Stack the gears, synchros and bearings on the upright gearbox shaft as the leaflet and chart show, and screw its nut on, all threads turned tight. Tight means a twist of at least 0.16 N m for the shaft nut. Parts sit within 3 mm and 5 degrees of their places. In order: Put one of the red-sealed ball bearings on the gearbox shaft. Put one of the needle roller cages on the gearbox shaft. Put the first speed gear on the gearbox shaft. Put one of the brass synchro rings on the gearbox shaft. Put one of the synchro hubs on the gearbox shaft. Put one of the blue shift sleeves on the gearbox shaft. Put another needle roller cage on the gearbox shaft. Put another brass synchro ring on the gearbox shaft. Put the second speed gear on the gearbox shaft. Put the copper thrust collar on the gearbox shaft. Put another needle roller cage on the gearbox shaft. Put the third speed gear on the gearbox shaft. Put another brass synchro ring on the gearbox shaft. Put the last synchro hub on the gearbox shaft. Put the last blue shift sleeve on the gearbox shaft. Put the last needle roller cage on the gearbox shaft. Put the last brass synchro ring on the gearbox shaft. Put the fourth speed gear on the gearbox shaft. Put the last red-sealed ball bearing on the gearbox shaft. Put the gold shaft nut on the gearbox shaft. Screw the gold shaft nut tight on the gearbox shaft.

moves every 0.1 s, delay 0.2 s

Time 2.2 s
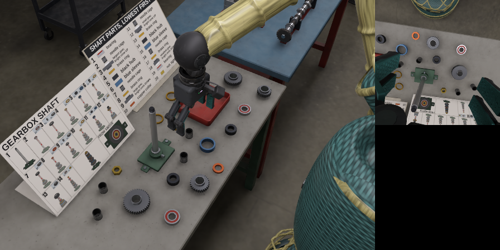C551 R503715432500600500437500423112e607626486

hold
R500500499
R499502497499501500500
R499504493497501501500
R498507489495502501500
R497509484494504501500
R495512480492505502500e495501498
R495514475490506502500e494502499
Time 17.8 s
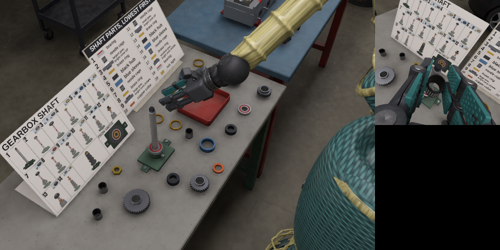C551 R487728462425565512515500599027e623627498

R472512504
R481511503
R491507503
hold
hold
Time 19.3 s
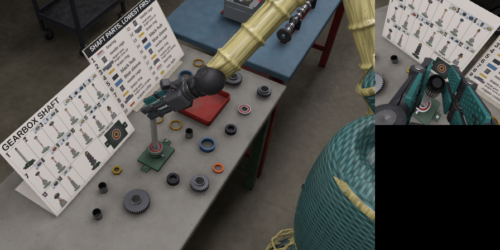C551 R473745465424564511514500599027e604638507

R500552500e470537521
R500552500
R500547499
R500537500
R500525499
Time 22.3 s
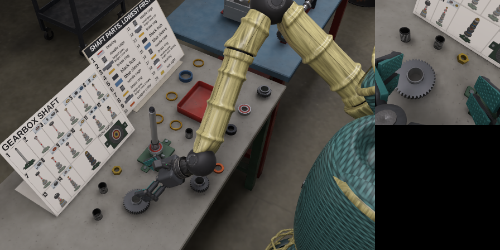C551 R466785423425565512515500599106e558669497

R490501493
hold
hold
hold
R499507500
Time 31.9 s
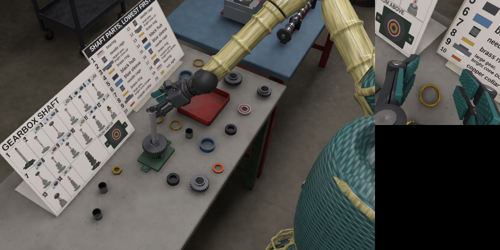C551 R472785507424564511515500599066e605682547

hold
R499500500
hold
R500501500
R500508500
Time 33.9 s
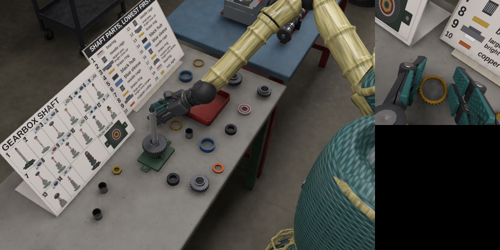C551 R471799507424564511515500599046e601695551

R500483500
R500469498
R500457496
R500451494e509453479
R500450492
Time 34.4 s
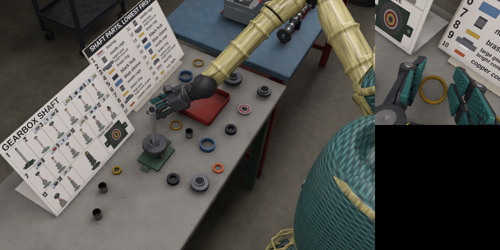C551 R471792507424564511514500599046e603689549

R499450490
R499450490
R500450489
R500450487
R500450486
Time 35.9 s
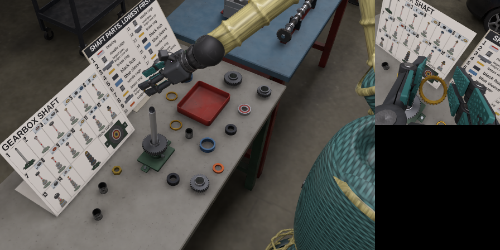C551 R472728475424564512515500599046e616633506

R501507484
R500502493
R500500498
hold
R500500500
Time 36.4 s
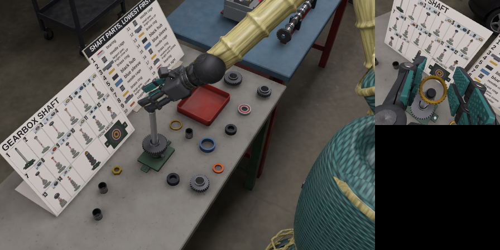C551 R472732465424564511515500599046e610633502

R500501500
R501507500
R501515500
R500529500
R500542500
R500549500
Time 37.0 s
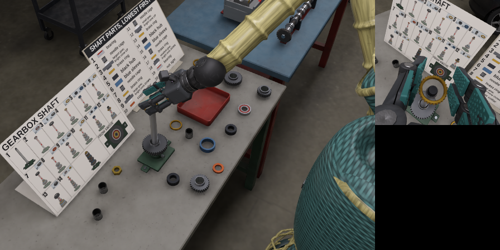C551 R472735465424564511515500599046e608634503

R500552500
R500552500
R500550500
R500541500e477530515
R500531499
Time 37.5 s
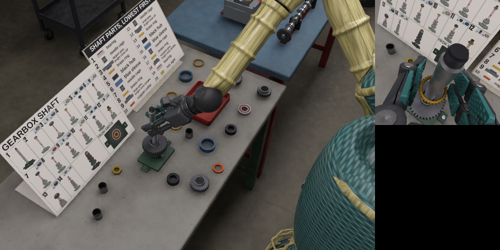C551 R472764465424564511515500599046e593652516

R501521499
R501514500
R500510500
R500508499
hold
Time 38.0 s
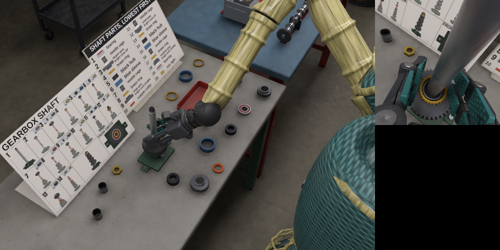C551 R472778465424564511515500599046e584664522

R500501500
hold
hold
R500500500500500500520
hold
hold
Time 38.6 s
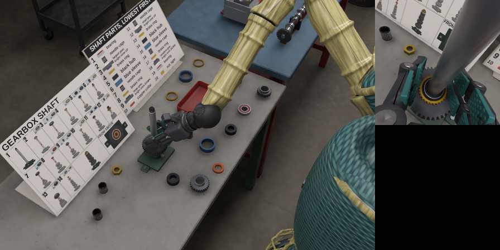C551 R472780465424564511514500599046e583666523

hold
hold
hold
R504498499
R510495498
R521490498
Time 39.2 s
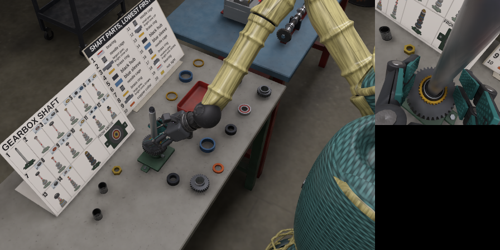C551 R473780465424564511514500599066e583666523

R533487499
R539490503500497500496
R538497510500492500500e539496521
R535503515500488499500e544503527
R532506517500485499500e547509530
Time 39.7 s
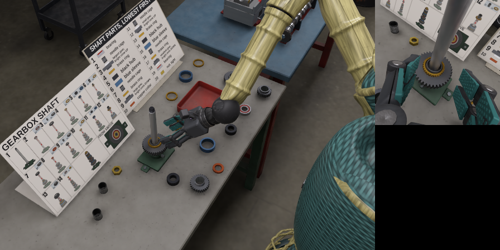C551 R488775465424564509511500599062e594662527

R530507517500483500500e548512529
R530507517500482500500
R530507517500482499500
R530506516500482499500
R530506516500482500500
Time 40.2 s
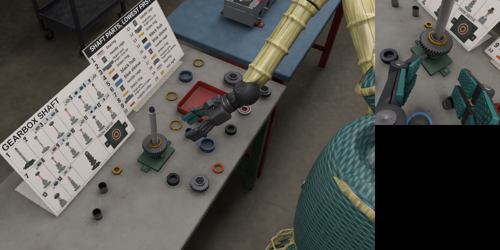C551 R506778475425564486481500598062e620666543

R530507517500482500500
R530507518500482499500
R530507517500482499500
R529506516500482499500
R529506517500483499500
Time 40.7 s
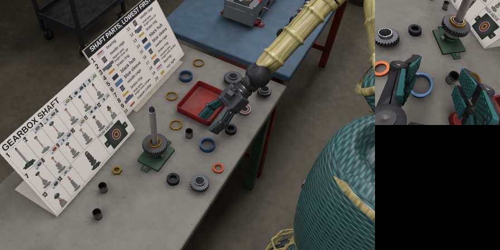C551 R523781484434564461449499586062e643669549

R528507517500483499500
R526506515500485499500e515502501
R520505512500488499500
R513503508500492499500
R506502504501495499500
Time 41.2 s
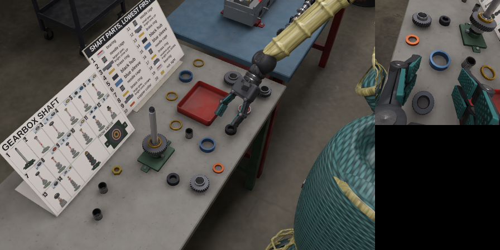C551 R538785492449564443426500567062e656670550

hold
R500500500
hold
hold
hold
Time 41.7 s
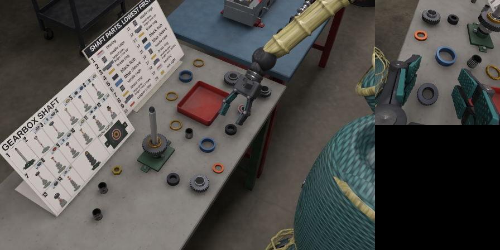C551 R541785494453565440421500562062e657670549

R500507499
R500516498
R500524498
R501527498
R501521498
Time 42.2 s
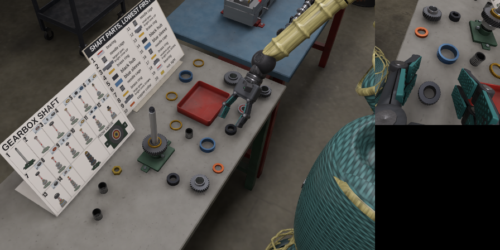C551 R541790494453565440421500562062e655672551

R500513499
R500506500
hold
hold
hold
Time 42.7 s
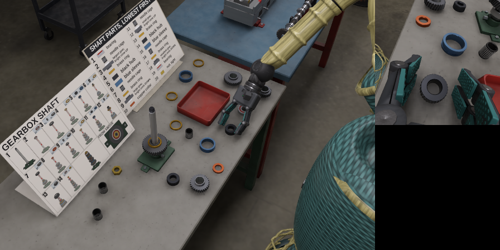C551 R541799493453565440421500562062e652679555

R500500499500500500466
hold
hold
hold
hold
hold
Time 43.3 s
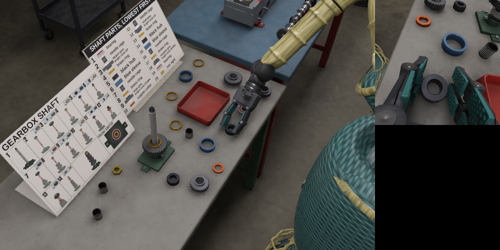C551 R541799493453565440421500562044e652679555

R499496500
R499488500
R497476498
R492463496
R484457492500503500500e503473483
R475458489500508500500
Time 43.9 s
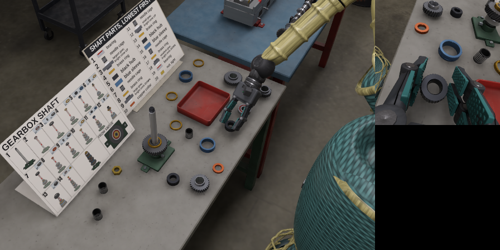C551 R540791493453565440422500562044e653675553

R470461487500513500500
R468461487499516501500
R468461486500517501500
R468461487500518501500
R466462486500518501500
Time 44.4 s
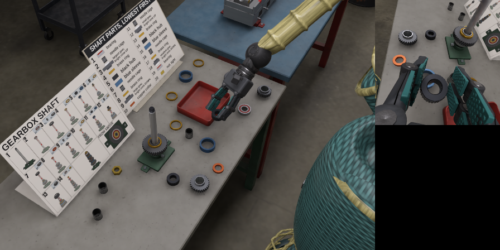C551 R525769487441565451436500577044e651659542

R466464485500518501500
R466465485500518500500
R465465485500517500500
R463466485500517501500
R462468485500518501500
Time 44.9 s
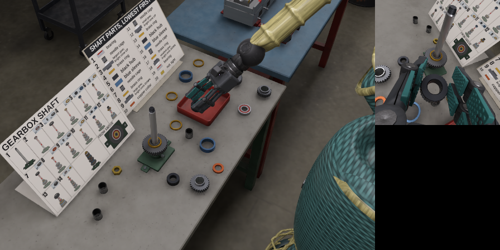C551 R507749479429565473465500594044e641640523

R461472484500518501500
R459474482500517501500
R458480482500516501500
R461488483501515500500
R468495487501512500500
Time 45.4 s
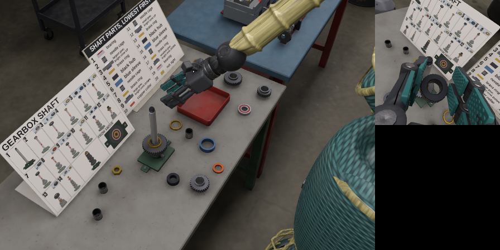C551 R485733470424564498498501600044e624622489

R479499491500509501500
R489501496500505501500
hold
hold
hold
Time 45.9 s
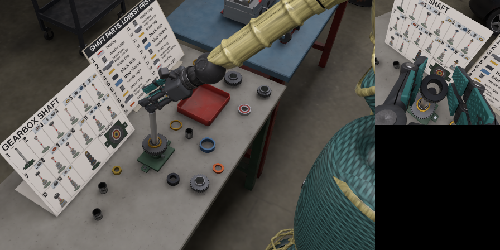C551 R472732465424564511515500599044e609618460

hold
hold
hold
R500499501
hold
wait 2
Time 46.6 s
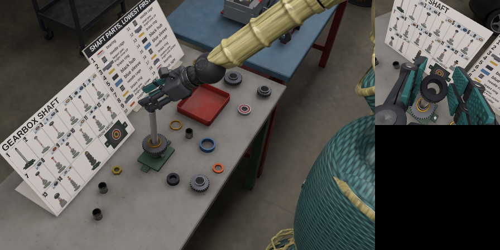C551 R472732465424564511514500599044e609618461

R500506500
R501513500e494507525
R500519501e491511534
R500523501
R500532499
R500541501
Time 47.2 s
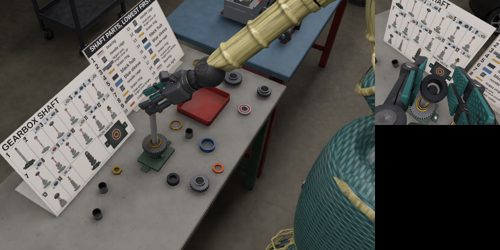C551 R472737466424564511515500599044e607621469

R500548501e472532546
R500548500
R500546500
R499542500
R500534500e479526520
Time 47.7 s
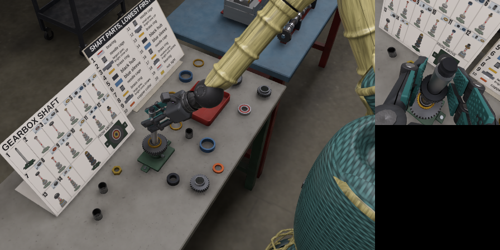C551 R473759465424564511514500599044e593636493

R500525500500500500500
R500516500
R500510501
hold
hold
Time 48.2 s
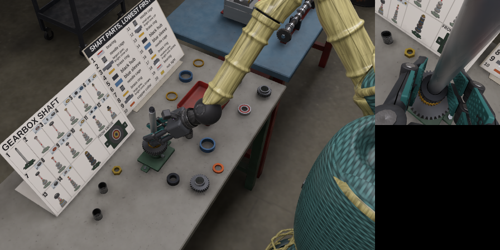C551 R473776465424564511514500599044e583649504

hold
R500501500500500500519
hold
hold
hold
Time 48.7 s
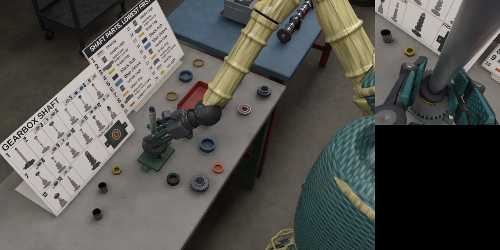C551 R473777465424564511514500599048e582650505

R504497499
R511493498
R523490498
R537489499e526485504
R540493501500504500514e523486500
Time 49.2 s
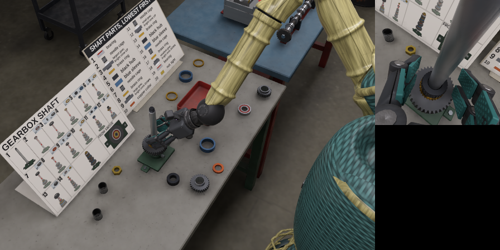C551 R476776465424564511514500599063e584649505

R533501504500511500500e509491494
R525508507500516499500e496494488
R522511508500519499500e489496484
R522510509500519500500e487497483
R523511509501519500500e485498482
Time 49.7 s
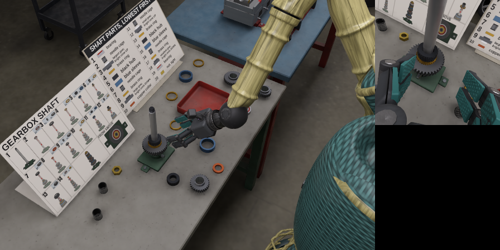C551 R494775467427564524531501595077e592643504

R523511508501520499500
R522511507500520499500
R522510508500520500500
R523510509500519500500
R522510508500518499500
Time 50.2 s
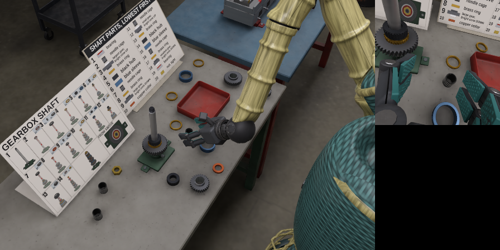C551 R507781472441564548563501577077e585643496

R520510507501518499500
R516508506501515500500e487503488
R510505504500510500500
R506503502500505500500
R502501501
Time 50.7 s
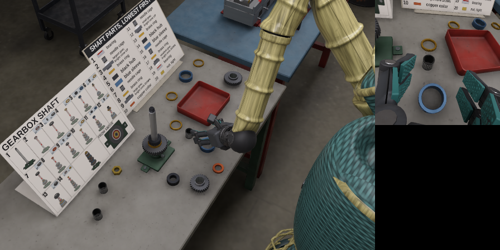C551 R517785476458564564583500555077e578645491

R500500500500501499500
hold
hold
R500508500
R500516500
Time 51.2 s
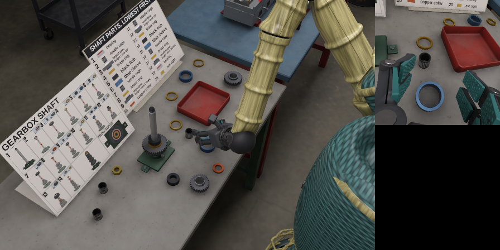C551 R518786476460565565585500552077e577645490

R500524500
R501527500
R501522499
R500513499
R500506500
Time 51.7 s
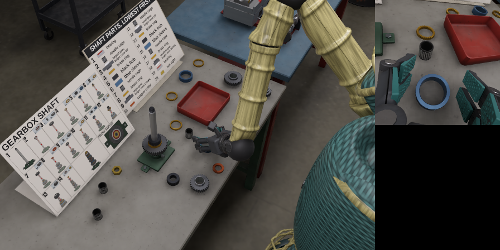C551 R519797477460565565585500552077e569653491

hold
hold
hold
R500500499500500500466
hold
hold
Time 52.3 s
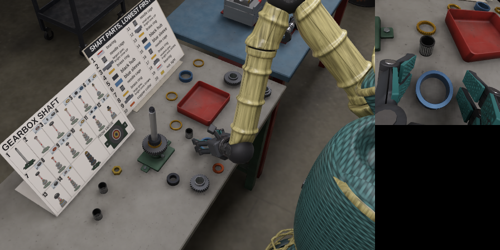C551 R519799477460565565585500552077e566656491

hold
R500500500
hold
R500495500
R500488500
R500476500e518480496
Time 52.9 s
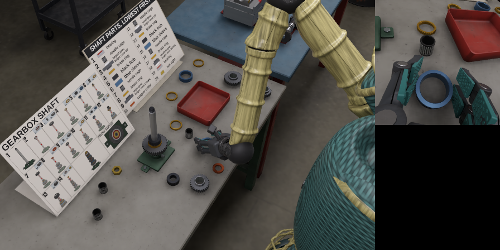C551 R519799476460565565585500552057e566656491

R499461499
R496452498500497500500
R492450498500492500500
R490450499500488500500
R489449498500486501500e554473506
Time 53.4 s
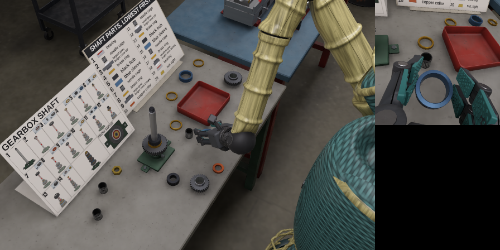C551 R518783476459565564584500554057e579644490

R488449497500485501500
R488449496500485500500
R486450497500485500500
R484451496500485500500
R481452495500485501500
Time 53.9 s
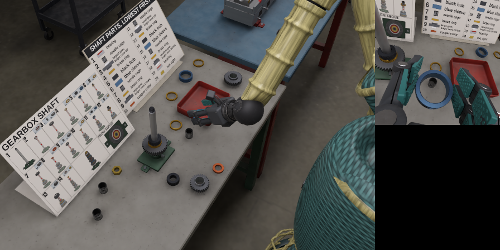C551 R511755475444565551567500574057e609630495

R478453494500485501500e531504521
R474462495500486500500e517513529
R471475495500488500500e501513522
R464488492500488501500e487511512
R458499489500487501500e474512509
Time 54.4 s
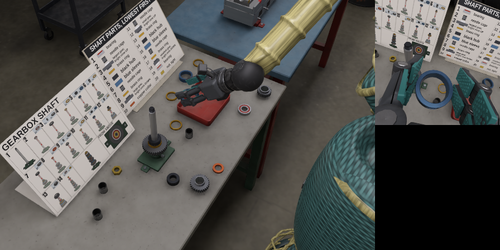C551 R500730472432565534544500590057e627629505

R456507490500487501500e468514509
R458512491500487501500
R467511492500489501500
R479508494499493500500
R489505496499496500500
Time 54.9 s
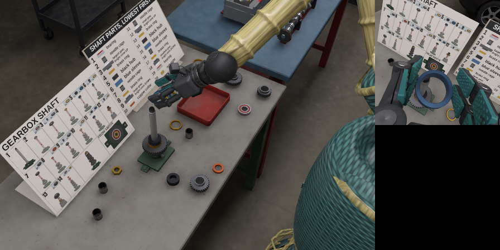C551 R478730467426565517522499598057e614636509

hold
hold
hold
R500500500
R500502500
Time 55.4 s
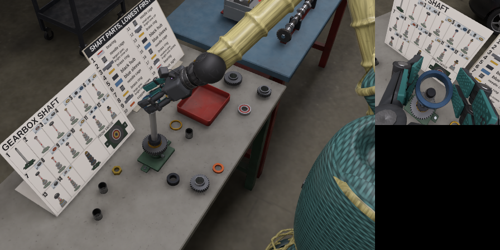C551 R472732465424564511515500599057e609639511

R500507500
R500515499
R500528499
R500540500
R500548501
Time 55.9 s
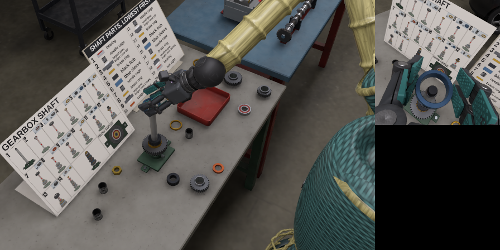C551 R472737465424564511515500599057e607641512

R500551500
R500550500
R500545500
R500535500
R501525500
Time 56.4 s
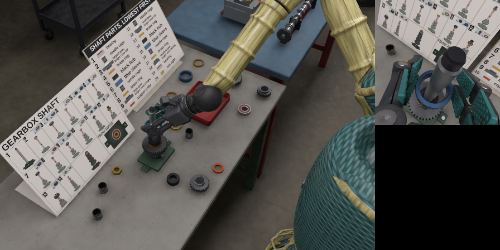C551 R472764465424564511515500599057e593656521

R501518499
R500516499
R500513500
R500510500
R500505500
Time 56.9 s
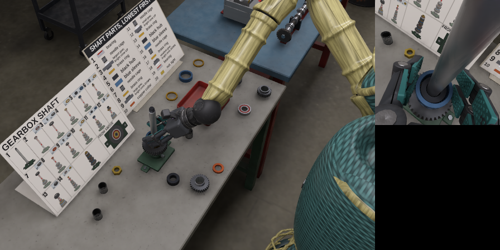C551 R472776465424564511515500599057e586668526

hold
hold
R500501500501500500519
hold
R500500499500500500500
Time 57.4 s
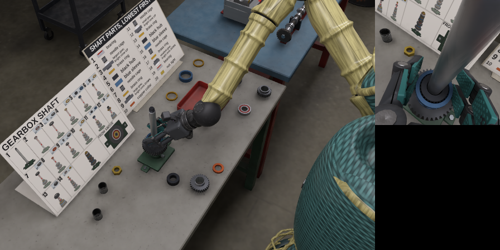C551 R472778465424564511515500599058e585670527

hold
R503498499
R509495499e507492499
R519491498
R530488499
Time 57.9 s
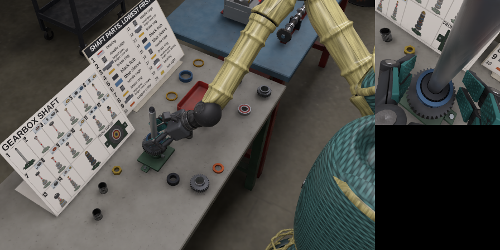C551 R473778465424564511515500599076e585670527

R533492506500500500470
R531502517
R528513527
R527519534
R525520534
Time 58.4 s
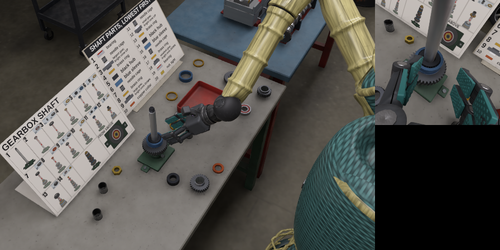C551 R489776470424564511514500599047e597666533

R523518531e529515522
R518514525
R512509516
R506505508
R502502502
